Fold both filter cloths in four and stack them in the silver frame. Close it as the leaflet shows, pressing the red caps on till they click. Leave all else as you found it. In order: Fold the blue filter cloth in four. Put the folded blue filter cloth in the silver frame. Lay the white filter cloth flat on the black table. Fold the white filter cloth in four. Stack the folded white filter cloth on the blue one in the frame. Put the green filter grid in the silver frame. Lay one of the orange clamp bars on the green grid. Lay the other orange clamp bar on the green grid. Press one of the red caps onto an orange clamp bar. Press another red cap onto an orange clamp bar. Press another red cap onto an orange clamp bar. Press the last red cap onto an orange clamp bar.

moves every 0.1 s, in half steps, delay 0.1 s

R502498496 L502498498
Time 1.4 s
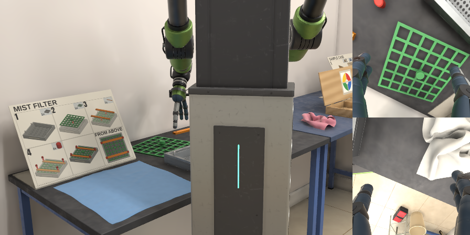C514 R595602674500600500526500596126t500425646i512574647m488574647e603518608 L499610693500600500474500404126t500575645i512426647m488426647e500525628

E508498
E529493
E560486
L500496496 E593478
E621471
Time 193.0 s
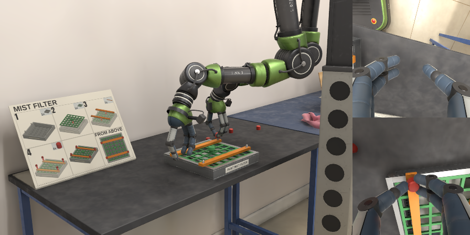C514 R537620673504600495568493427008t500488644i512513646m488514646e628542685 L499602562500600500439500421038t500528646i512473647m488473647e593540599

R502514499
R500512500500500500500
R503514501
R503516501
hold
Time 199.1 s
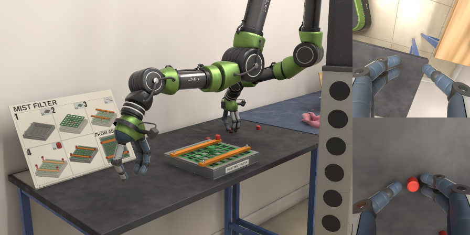C514 R559634741504600492546491412031t500475646i512524646m488524646e631542686 L467598512500600500439500421038t500528646i512473647m488473647e549538576

Rt500505500m500496500
Rt500505500i500496500m500496500
Rt500505500i500496500m500496500
Rt500505500i500496500m500496500
Rt500505500i500496500m500496500
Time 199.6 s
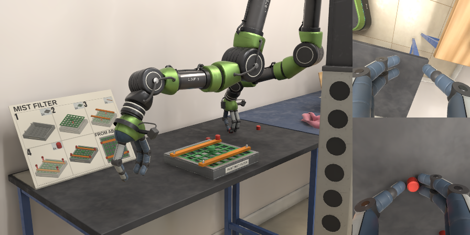C514 R559634742504600492546491412020t500481646i512519646m488519646e631542686 L467598512500600500439500421038t500528646i512473647m488473647e549538576

Rt500505500i500496500m500496500
Rt500501500i500496500m500501500
Ri500499500m500501500
Rt500510496i500495498m500493498
Rt500518491i500488495m500486495
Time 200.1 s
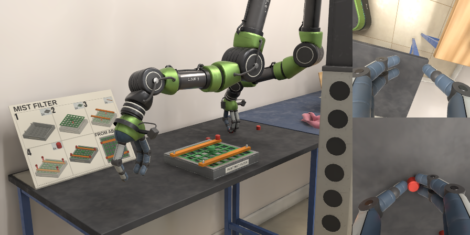C514 R559634742504600492546491412013t500485646i512515647m488517647e631542686 L467598512500600500439500421038t500528646i512473647m488473647e549538576

R502494499t500518492m500486495
R501468497i500488495
R500438493503498501500t500515493i500487495m500486495
R495408482507496503500m500485494
R492398465512494504500t500517492i500486494m500484494
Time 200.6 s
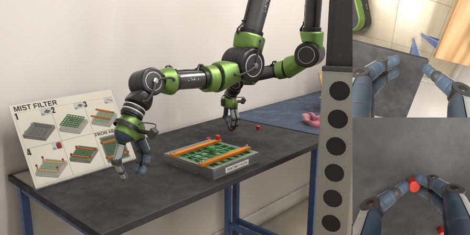C514 R559629741503600493546492412009t500489644i512514646m488516646e633542685 L467598512500600500439500421038t500528646i512473647m488473647e549538576

R485408443512490504500t500519491i500484494m500482493
R481428425509488504500t500521489i500482492m500480492
R475458404504484502500
R471480391501482502500m500481492
R468496381498480501500
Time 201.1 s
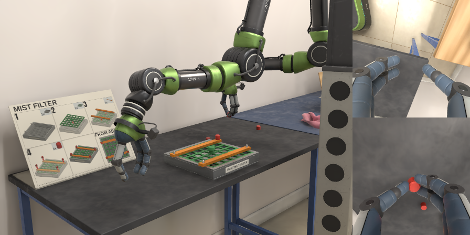C514 R555611728501600501553500415008t500489644i512514646m488515646e643541681 L467598512500600500439500421038t500528646i512473647m488473647e549538576

R465500378498480501500
R467500377498480501500
R467500377498480501500
R464500376497480499500
R464500376497480499500
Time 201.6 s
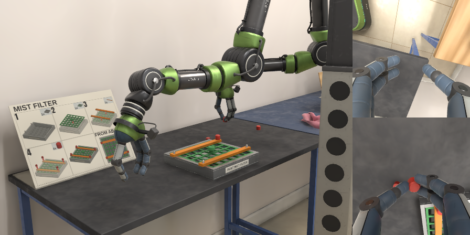C514 R547610701500600501565501424008t500489644i512514646m488515646e644541686 L467598512500600500439500421038t500528646i512473647m488473647e548538576

R464502376497480499500
R464500376497480499500
R467500377497480499500
R467500377497480499500
R466500375498480501500
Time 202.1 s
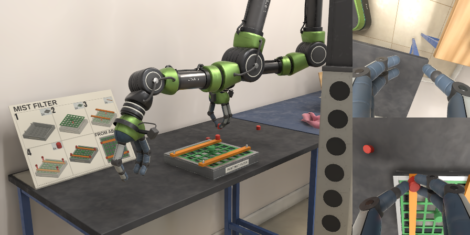C514 R540610676501600501575500434008t500489644i512514646m488515646e634542687 L467598512500600500439500421038t500528646i512473647m488473647e549538576

R466500375498480501500
R465498378498480501500
R465498378497480499500
R465498378497480499500
R467498377497480499500
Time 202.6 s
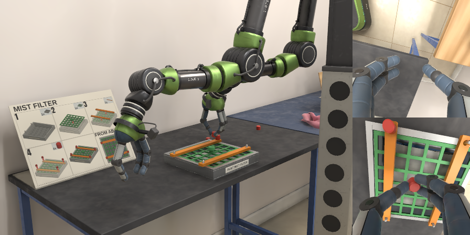C514 R531611646501600501585500448008t500489644i512514646m488515646e619541679 L467598512500600500439500421038t500528646i512473647m488473647e549538576

R467498377498482501500
R468500378498482501500t500520490m500480491
R470504384497482499500
R471510393496482498500
R474524410496484493500
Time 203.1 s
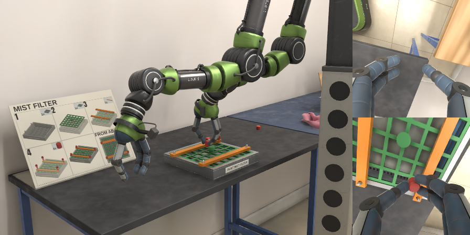C514 R522611618501600501592500461008t500489644i512514646m488515646e604535664 L467598512500600500439500421038t500528646i512473647m488473647e549538576

R480534430496486490500
R491526459497490492500
R498512482
R502502496497498499500
hold
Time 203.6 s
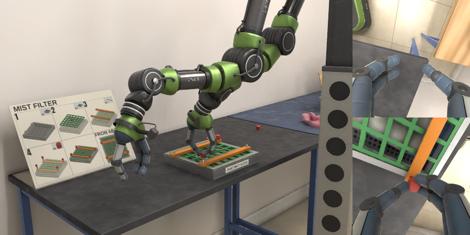C514 R518617604506600499595494470008t500489644i512514646m488515646e592526652 L467598512500600500439500421038t500528646i512473647m488473647e549538576

hold
hold
R501506502500500504500
R499512503500500507500 L502498499
R502518503
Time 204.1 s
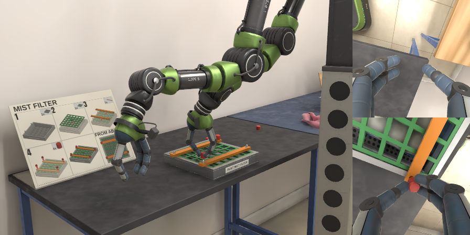C514 R518617604506600498595494470008t500489644i512514646m488515646e592526652 L467598512500600500439500421038t500528646i512473647m488473647e549538576

R502516503
R504516502
R502516503
R501514502
R501510502
